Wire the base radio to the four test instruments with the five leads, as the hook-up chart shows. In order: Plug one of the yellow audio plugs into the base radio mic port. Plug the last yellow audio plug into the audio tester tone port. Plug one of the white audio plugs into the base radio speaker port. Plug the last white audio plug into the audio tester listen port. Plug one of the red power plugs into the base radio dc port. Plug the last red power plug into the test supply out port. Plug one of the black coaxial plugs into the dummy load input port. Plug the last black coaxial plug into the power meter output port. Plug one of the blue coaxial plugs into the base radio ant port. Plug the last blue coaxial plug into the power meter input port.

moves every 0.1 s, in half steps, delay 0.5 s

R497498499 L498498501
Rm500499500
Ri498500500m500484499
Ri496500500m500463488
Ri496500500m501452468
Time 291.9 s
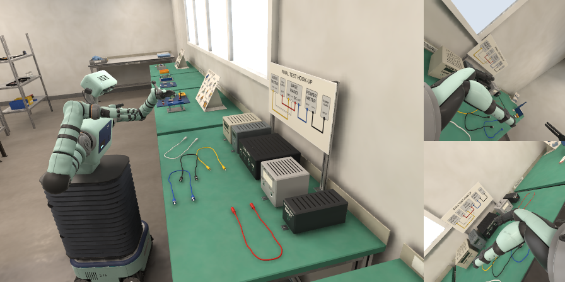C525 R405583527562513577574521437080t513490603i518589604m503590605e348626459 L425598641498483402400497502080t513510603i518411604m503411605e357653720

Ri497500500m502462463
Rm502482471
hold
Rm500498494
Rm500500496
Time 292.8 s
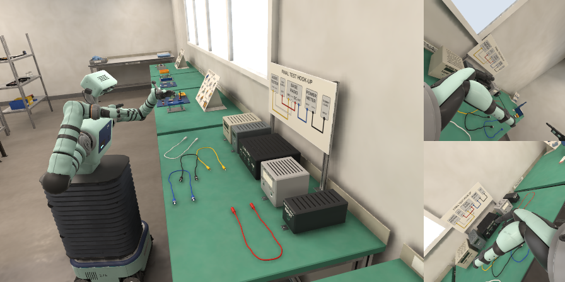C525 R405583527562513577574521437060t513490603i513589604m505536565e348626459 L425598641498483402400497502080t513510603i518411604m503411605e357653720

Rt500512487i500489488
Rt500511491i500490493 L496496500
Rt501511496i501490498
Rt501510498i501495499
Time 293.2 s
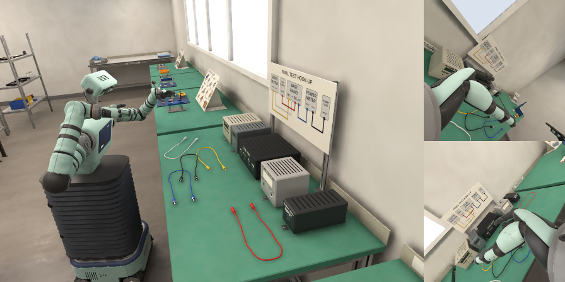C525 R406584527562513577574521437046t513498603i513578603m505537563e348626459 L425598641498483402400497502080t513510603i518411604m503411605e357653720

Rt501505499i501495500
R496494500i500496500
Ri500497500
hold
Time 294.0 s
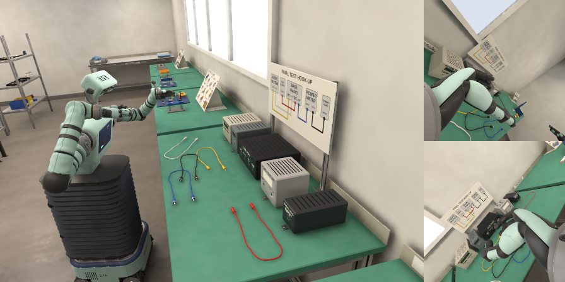C525 R406583527562513577574521437018t514518591i514559592m505537563e348626459 L425598641498483402400497502080t513510603i518411604m503411605e357653720

R494474500499500498500t500500501i500502501e484474498 L494472500499500498500e490460506
R491460499m500500501e478462498 L492460501e484446504
R491452499e474450500 L492450501e487440501
R494444500t500499500e473440498 L494442500e492434501
R498450501e476446499 L497452499502500499500e494444500
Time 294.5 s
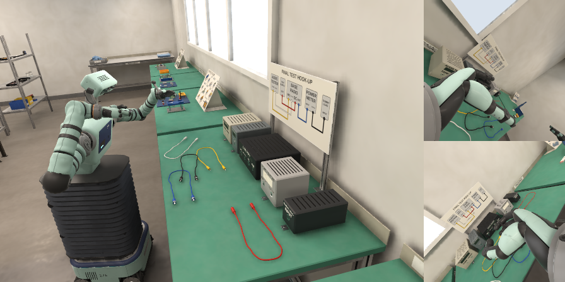C525 R406583527562513577574521437014t514520590i514557591m505537562e348625459 L425598641498483402400497502080t513510603i518411604m503411605e357651720

R500458500500500500500e480454499 L501460502e495454498
R500464500e482460498 L501462502e494458496
R497462499e480456499 L500460500e494456496
R497458499e480454499 L497460499e494456496
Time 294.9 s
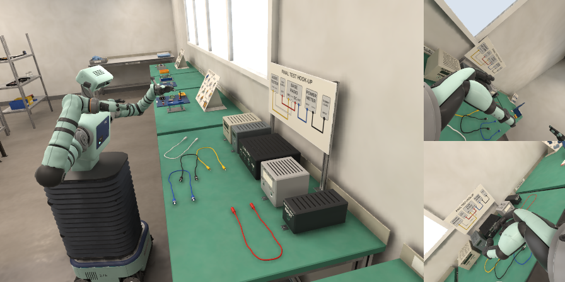C525 R405574527562512577575520437014t514520591i514558591m505537563e343613459 L424588641498482402400498502080t513510603i518411604m503411605e354637721

R497456499e483452500 L496458500e494456496
R498460501e483452500 L498460501e494458496
R500460500e483450500 L501460502e496456495
R500458500e483450500 L500460500e496456495
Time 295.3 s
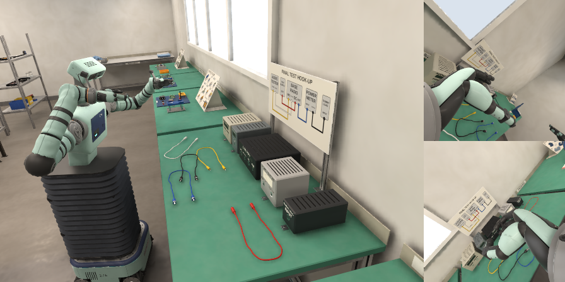C525 R405565527562512577575520437015t514520591i514558591m505537563e338603458 L424579641498483402400498503080t513510603i518411604m503411605e352627721

R500458500e483448500 L500458500e496456495
R500458500e483448500 L500458500e496456495
R500464500501500502500e483452500 L500464500501500502500e496460495
R500474500e485462500 L500474500e493468494
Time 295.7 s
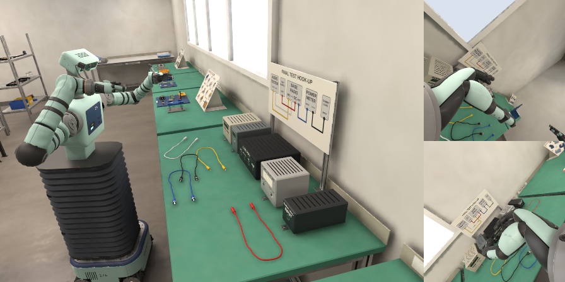C525 R405556527562512577575520437015t514520591i514558591m505537563e334592458 L424570641498483402400498503080t513510603i518411604m503411605e351618720

R502486499e491478499 L502488499
R500496500
R500500500
hold
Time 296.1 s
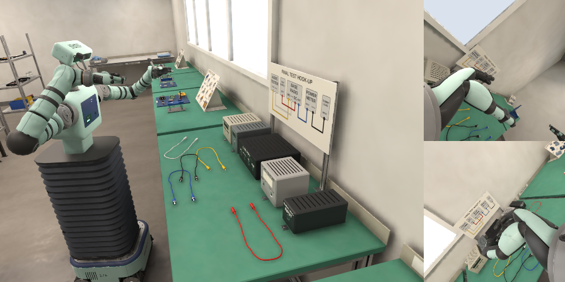C525 R406547527562512577575520437015t514520591i514558591m505537563e331581458 L424562641498483402400498503080t513510603i518411604m503411605e350608719

hold
hold
B503498504
B510493513
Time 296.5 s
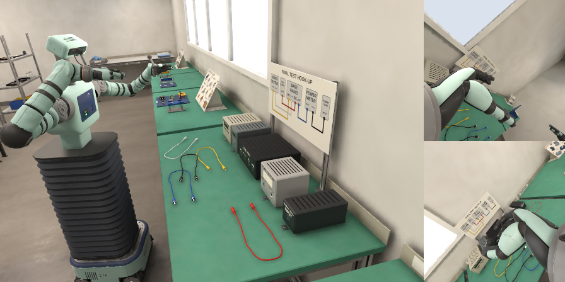C525 R406545527562513578575521437015t514520591i514558591m505537563e330579458 L425560641498483401400497503080t513510603i518411604m503411605e350607718

B520486525
B530479537
B539474548
B546470557
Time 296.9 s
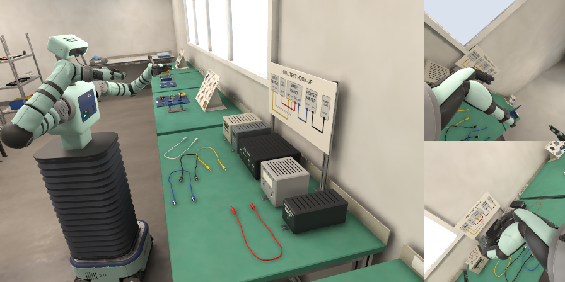C525 R406545527562513578575521437015t514520591i514558591m505537563e331579458 L425560641498483401400497502080t513510603i518411604m503411605e350606718

B551468562
L501498504498500501500 B553467565
B553466565
B551467562
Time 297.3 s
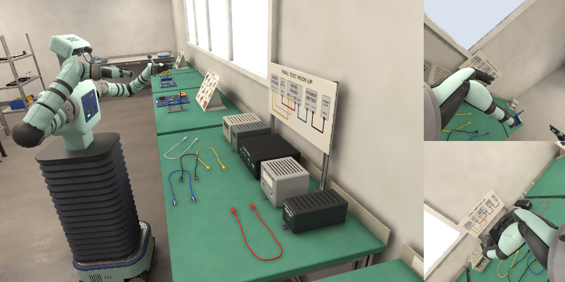C525 R421544530555513583580520444015t514520591i514558591m505537563e358579453 L429560645507483402400498493080t513510603i518411604m503411605e349606713

B547470557
B540475549
L488496503 B532479540
B522485528
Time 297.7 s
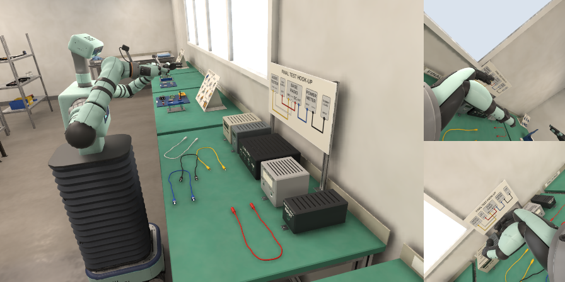C525 R455545538538513592589521460015t514520591i514558591m505537563e407578452 L442560653526483405403497474080t513510603i518411604m503411605e348607705

B512492515
hold
hold
hold
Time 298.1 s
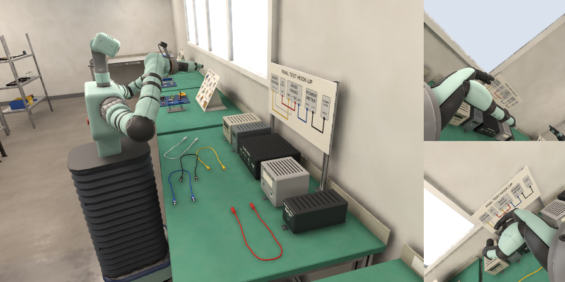C525 R483546552522513597595521475015t514520591i514558591m505537563e445578457 L451560662541483410409497459080t513510603i518411604m503411605e348606699

hold
hold
hold
hold
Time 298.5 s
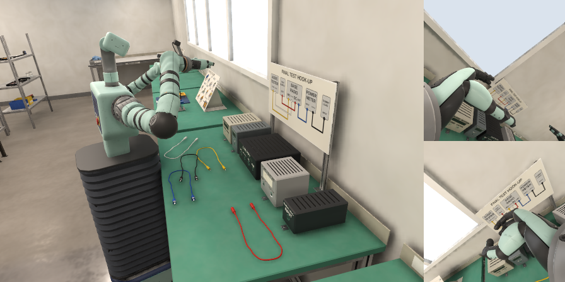C525 R488545556518513597596521479015t514520591i514558591m505537563e452579459 L451560665544483412411497455080t513510603i518411604m503411605e348606698

hold
hold
hold
R498498501501500502500
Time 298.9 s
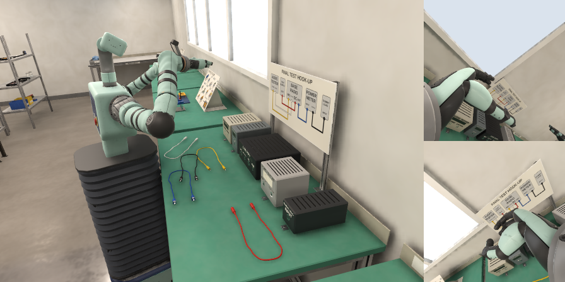C525 R488545556518513597596521479015t514520591i514558591m505537563e452578459 L451560665544483412410497456080t513510603i518411604m503411605e348607698

R498504505505496507500
R493512514512488515500e500512500
R488520524522482528500e499516496
R480524531531476541500e503522501
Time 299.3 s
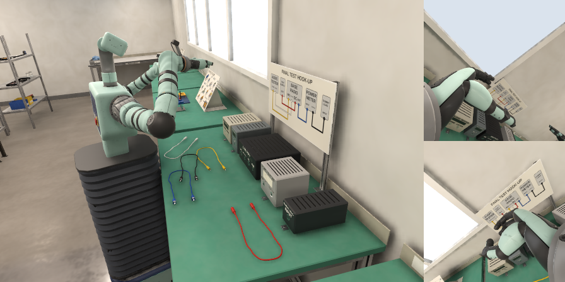C525 R487545556519513597596521479015t514520591i514558591m505537563e452578459 L451560665544483412411497455080t513510603i518411604m503411605e348606698

R473528536541470555500e502534499
R472526537552466572500e503542503
R475518534563466589500e501546502
R482512524571466603500e497550503
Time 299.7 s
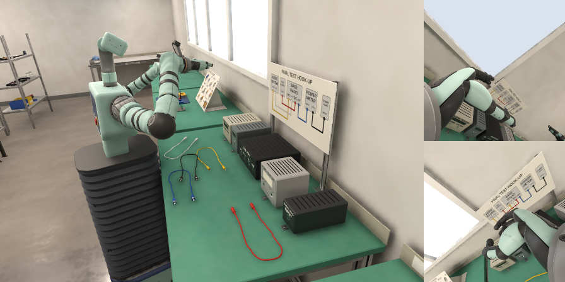C525 R486547558512507599594530486015t514520591i514558591m505537563e452580459 L451560665544483412411497455080t513510603i518411604m503411605e348606698

R496504512579468617500e491550499
R520504496585472632500e490558502
R548512479590478645500e487564505
R577534465591484653500
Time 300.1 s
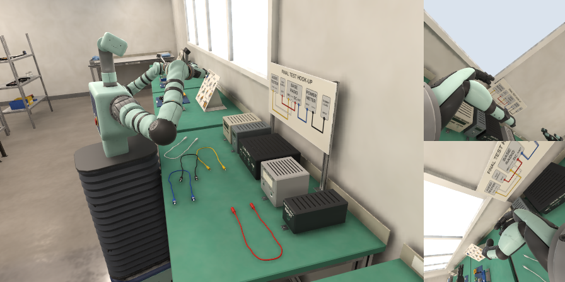C525 R481552567494473596569569523015t514520591i514558591m505537563e453588459 L451560665544483412411497455080t513510603i518411604m503411605e348606698

R596566455592492657500
R604608448594502656500
R596648445590512651500e471562507
R575680445581522644500e469548504
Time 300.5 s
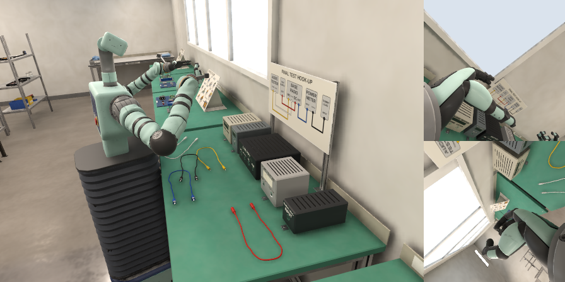C525 R484552567526428564488563577015t514520591i514558591m505537563e450600459 L451560665544483412411497455080t513510603i518411604m503411605e348606698

R544700448573530637500e467544504
R508704456562536624500e470540505
R477694464548540610500e472536507
R455676468536540597500e475532508
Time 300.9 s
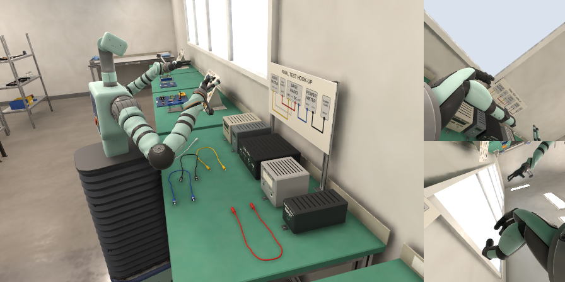C525 R507572556593473524467462586015t514520591i514558591m505537563e445614461 L451560665544483412411497455080t513510603i518411604m503411605e348606698

R444648473526536582500e477526507
R442616478517530564500e481522507
R447584485510524548500e488516507
R461554489504518533500e493510505
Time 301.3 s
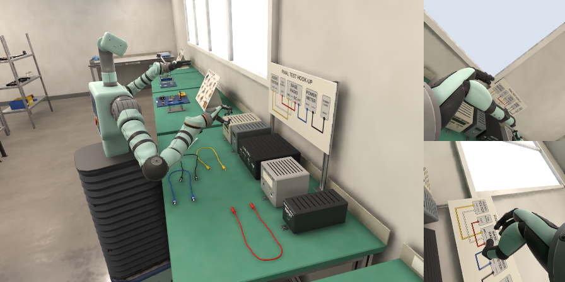C525 R515619545581557511545427551015t514520591i514558591m505537563e437624462 L451560665544483412411497455080t513510603i518411604m503411605e348606698

R478526494501510519500
hold
R497500499
hold
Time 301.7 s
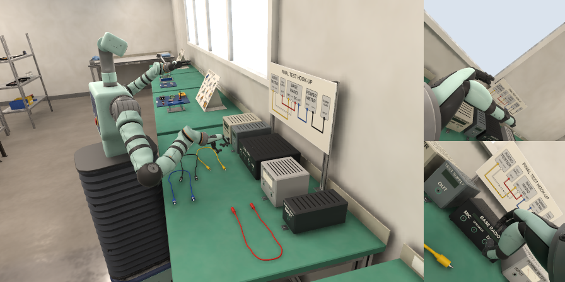C525 R502650540541591510588458522015t514520591i514558591m505537563e432629463 L451560665544483412411497455080t513510603i518411604m503411605e348606698

hold
R502504506493498505500t499498500i499503500
R507512512487496510500
R508518516482496514500t500498500
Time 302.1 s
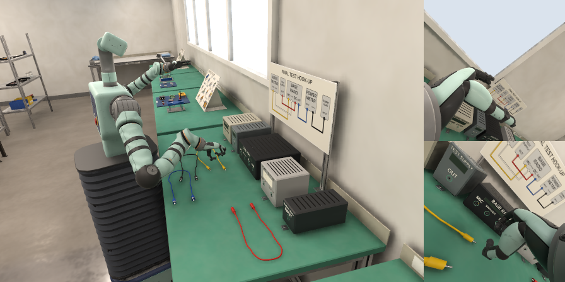C525 R498656539531595509593468516015t514520591i514558591m505537563e431629463 L451560665544482412411497455080t513510603i518411604m503411605e348606698

R512522519477496518500
R514530525476494516500
R515538526478492515500
R511538522478492515500
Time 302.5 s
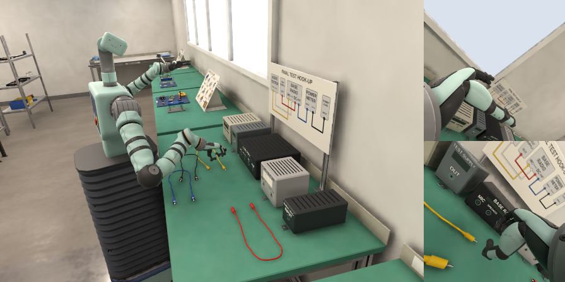C525 R498658540527596504594472519017t514519591i514560592m505537563e434630466 L451560665544483412411497455080t513510603i518411604m503411605e348606698

R507534512480492514500
R504532505485496512500
R501532502492500507500
R498528501e502502506
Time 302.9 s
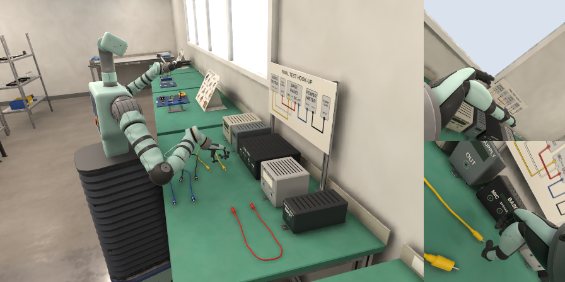C525 R501665545515598488596488526018t514518591i514561592m505537563e443634475 L451560665544483412411497455080t513510603i518411604m503411605e348606698

R499520498
R499510498
R497506497500498500500
R497506499
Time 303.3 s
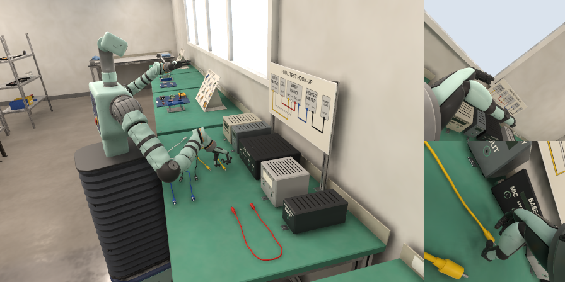C525 R502674547507597477595500530018t514518591i514561592m505537563e447636481 L451560665544482412411497455080t513510603i518411604m503411605e348606698

hold
Rt500502500i500498501
R495500498m500500499
R493496498t501506499i501494499m500500497
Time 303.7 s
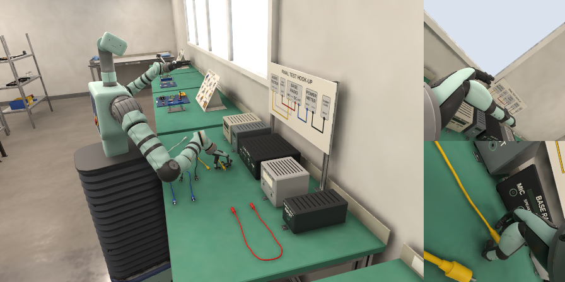C525 R502676547508597477595499530018t514518590i514561591m505537563e447635481 L450560665544482412411497455080t513510603i518411604m503411605e348606698

Rt501510497i502491497
Rt501510497i502491497m500500497
R497498499t499497501i499503502m500500502
Rt500495502i499502503
R499498498t500497503i500498503
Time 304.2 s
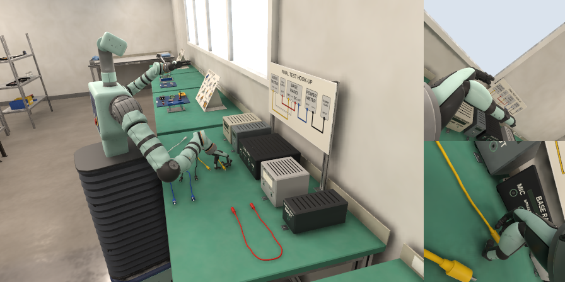C525 R502676547508597477595500531016t514520590i514560591m505537562e447635481 L451560665544482412411497455080t513510603i518411604m503411605e348606698

Ri500497501
Rt500503501i500496501
Rt500504500i500496501
Rt500504500i500496501
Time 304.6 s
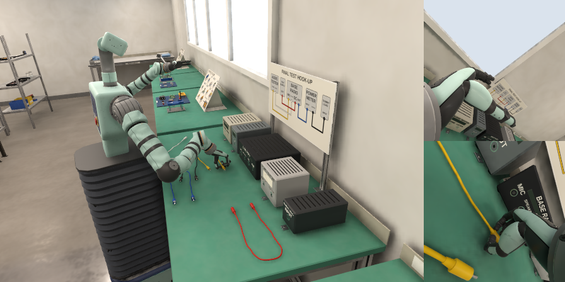C525 R501676547507597477595500531007t514526589i515554590m505537561e447635481 L451560665544482412411497455080t513510603i518411604m503411605e348606698

Ri500496501
Rt500499500i500499500
Rt501502498i501497498m500500499
Rt501506496i501493496m500500497
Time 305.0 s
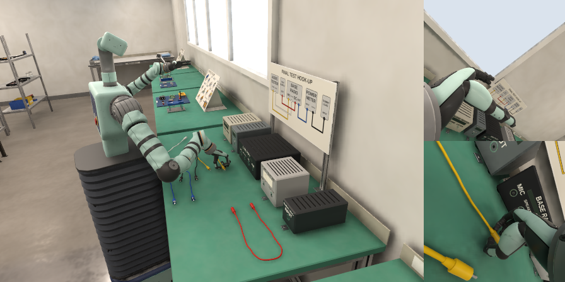C525 R502676547508597477595500531006t514525590i515552591m505537562e447635481 L451560665544482412411497455080t513510603i518411604m503411605e348606698

Rt501509495i502491495
Rm500500497
Rt501508497i502492497m500500497
Rt501509497i501491496
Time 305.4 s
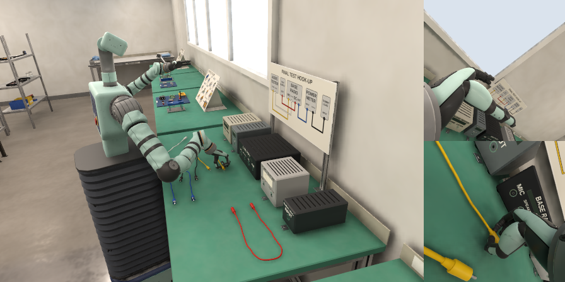C525 R502675547508597477595500531003t514527591i515549592m505537562e447635481 L451560665544482412411497455080t513510603i518411604m503411605e348606698

Rm500500497
Rt501510496
Rm500500497
R499496498
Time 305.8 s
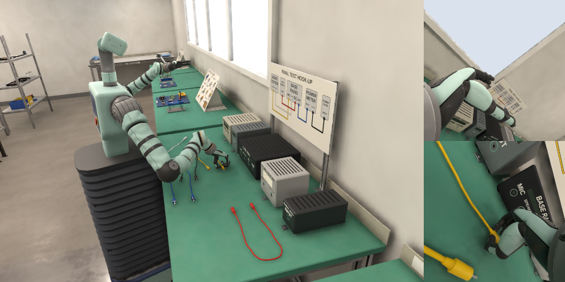C525 R502676547508597477595500531001t515528589i516547590m505537559e447635481 L451560665544482412411497455080t513510603i518411604m503411605e348606698

R499480498502500499500
R498462501505500496500t501508497m500501498
R497454503512494491500t501504499i501495498
R497454508518488486500t501503499i501496498
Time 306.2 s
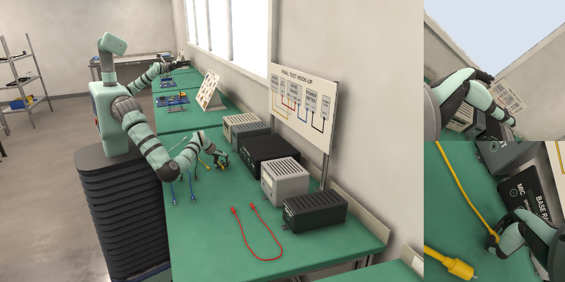C525 R502676547508597477595500531001t515528589i516547591m505537556e447635481 L451560665544482412411497455080t513510603i518411604m503411605e348606698

R494458513524484484500
R493462520526480483500t501505498i501494497
R489468528526480483500t501507497
R489470537522478485500t501508497i501493496
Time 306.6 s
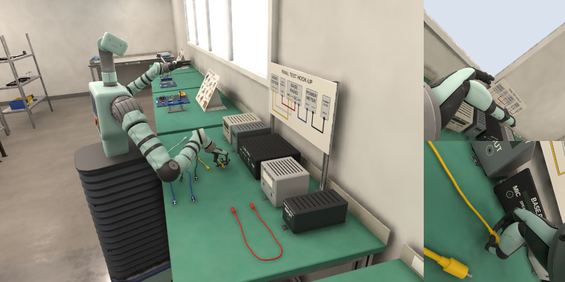C525 R502671547510598480595497531001t514529590i515547591m505537553e447634479 L451560665544482412411497455080t513510603i518411604m503411605e348606698

R487470548515474488500t501509496i501492495
R485468560509470490500t501510496i502491495e527488509
R483466567502466495500t501510495i502490494e542484520
R482466569497464497500e549484530
